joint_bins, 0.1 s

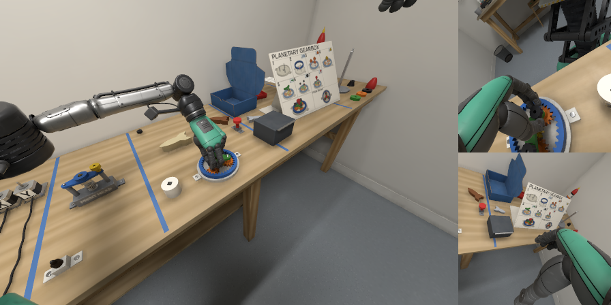R joints 137 41 -72 91 -90 101 -137, 521 -142 387, 0 1 -100, 99 16 1, 96, tips 15 -12 123, 21 106 124, 4 106 125, -13 107 122, -28 104 102. L joints 113 50 -100 85 132 -86 -91, 512 186 53, 0 1 -100, 55 84 1, 21, tips 14 -29 124, 23 -64 125, 6 -66 126, -10 -43 56, -22 -42 51. Torso joints 141. Base. Camera 205 23 384, 72 23 -66, 25 -97 -7

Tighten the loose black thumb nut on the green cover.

128 128 128 128 128 128 128 255 128 128 128 128 128 128 128 128 128 128 128 128 128 128 128 131 143 127 147 117 153 168 74 129 131 128 128 125 128 128 125 128 128 129 129 128 128 129 128 128 128 128
